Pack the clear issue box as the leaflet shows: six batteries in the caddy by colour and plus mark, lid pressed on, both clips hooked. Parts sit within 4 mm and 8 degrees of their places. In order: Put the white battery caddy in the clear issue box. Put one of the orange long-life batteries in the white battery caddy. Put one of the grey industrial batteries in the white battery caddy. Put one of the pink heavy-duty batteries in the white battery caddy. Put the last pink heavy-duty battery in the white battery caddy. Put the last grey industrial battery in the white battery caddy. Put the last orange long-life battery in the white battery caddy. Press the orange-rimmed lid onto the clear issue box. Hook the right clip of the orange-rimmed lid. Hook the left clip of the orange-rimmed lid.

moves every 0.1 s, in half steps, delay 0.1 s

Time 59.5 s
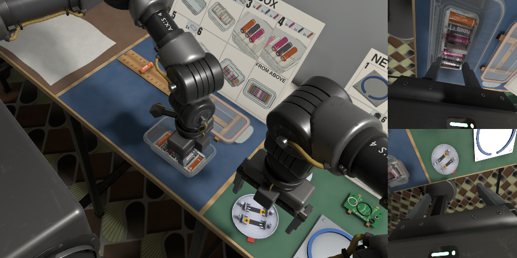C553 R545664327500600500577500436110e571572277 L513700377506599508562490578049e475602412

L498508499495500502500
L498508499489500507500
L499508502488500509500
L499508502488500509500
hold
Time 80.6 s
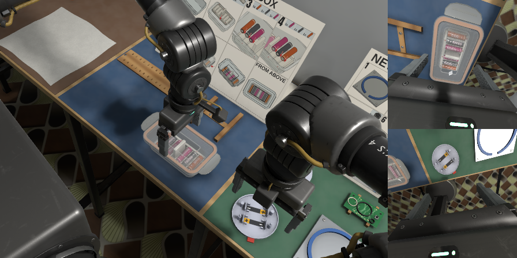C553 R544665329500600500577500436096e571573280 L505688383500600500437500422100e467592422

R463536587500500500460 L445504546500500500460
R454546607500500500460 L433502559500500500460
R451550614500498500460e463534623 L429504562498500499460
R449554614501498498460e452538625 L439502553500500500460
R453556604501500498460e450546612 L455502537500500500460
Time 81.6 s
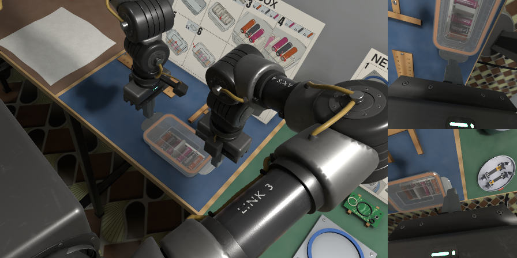C553 R528688365499600499577500437000e557591320 L486689399500600500437500422000e448592438

hold
hold
hold
hold
R503504499 L500504500
R503510499 L498510499
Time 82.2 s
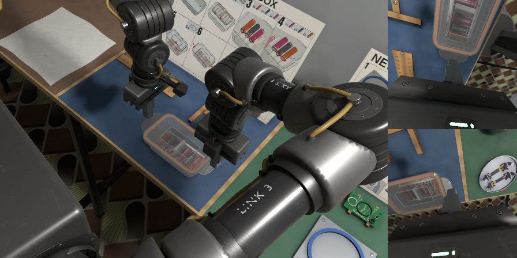C553 R527689366500600500577500437000e557591321 L486689399500600500437500422000e448592438

R500518500 L498518499
R499522502501500498500 L498524499
R497524501 L500524500
R497522501 L501522498
R495516502 L503516497
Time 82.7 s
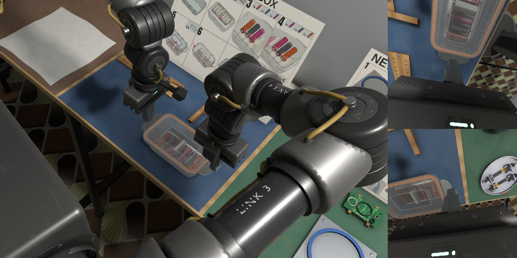C553 R527694366500600500577500437000e557595322 L486694399500600500437500422000e449596438

R494510504 L506510494
R494504506 L506504494
R494504506 L506504494
R492504506 L509504493
R491504507 L511502493
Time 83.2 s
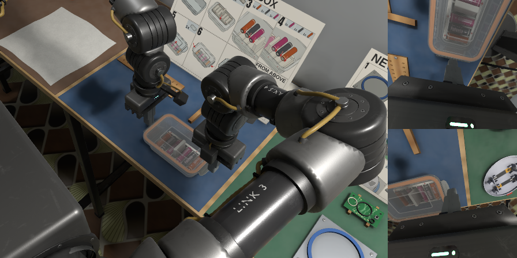C553 R527695366501600499577499437000e556596323 L486696399500600500437500422000e451597437

R491504507 L512502491
R488502509 L512502489
R488502509
R488504509 L509500493
hold
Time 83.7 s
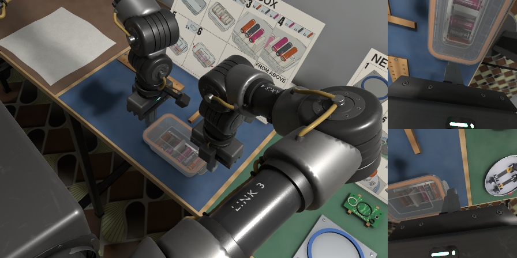C553 R526696367502600499577498436000e555596324 L487696398499600501437500422000e452597436

hold
hold
R501502498 L501500498
R509500493 L494498504
R515486486 L485486512
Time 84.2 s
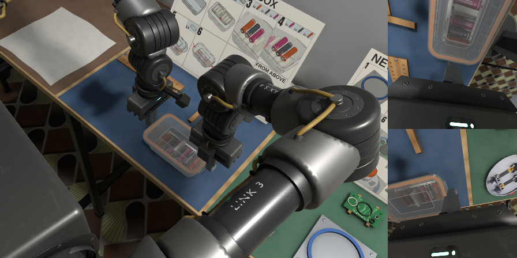C553 R526696367501600500577499437000e556597323 L487696398500600500437500422000e451597437

R519468483 L481468517
R516454484 L482454515e474458512
R513452488 L483452511
R510462491 L488462509
R508476494 L494478506
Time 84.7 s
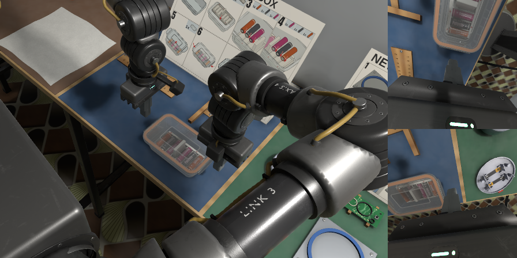C553 R530687364500600500577500437000e559589318 L483687401500600500437500422000e445589440

L497490503
hold
hold
hold
R500488494500500500540 L494488500500500500540
R503472486500500500540 L484474503500500500540
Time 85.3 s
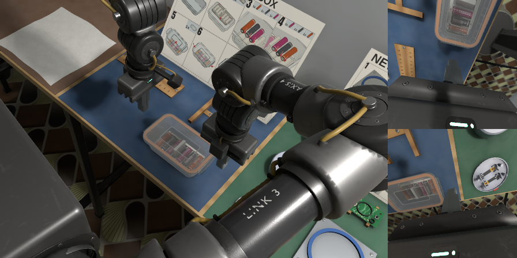C553 R530685363500600500577500437000e559588317 L483685402500600500437500422000e444588440

R506446472500500500540 L469448504500500500540
R507430462500500500540 L456430504502500501540
R505428462500500500540e510442455 L456426506502500501540
R505438468500500500540 L463438504500500500540
R504458478499500502540 L473458503499500502540
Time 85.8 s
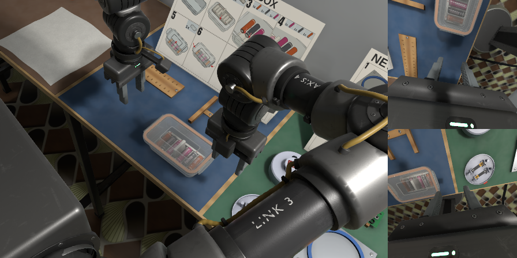C553 R532671356501600500577500437067e562577308 L474671403501600501437501422058e434577442

R504476489499500502536 L484476503499500502540
R502490494 L495490502499500502530
hold
hold
R500500500 L498500499
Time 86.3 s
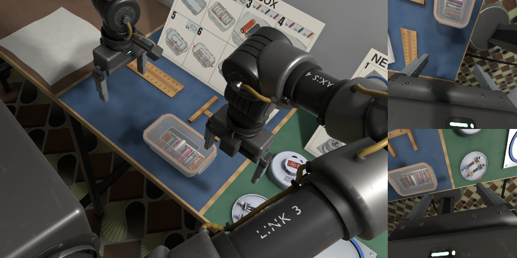C553 R532666354500600500578500437110e562574305 L472667403500600500437500422110e431574442

hold
hold
hold
hold
hold
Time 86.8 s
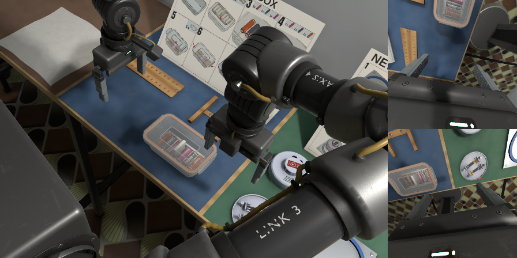C553 R532667354500600500578500437110e562574305 L471667403500600500437500422110e431574442

hold
hold
hold
hold
hold
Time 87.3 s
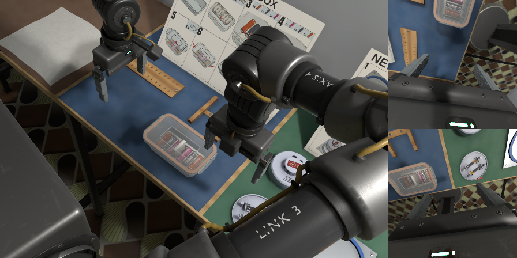C553 R532667354500600500578500437110e562574305 L471667403500600500437500422110e431575442

done
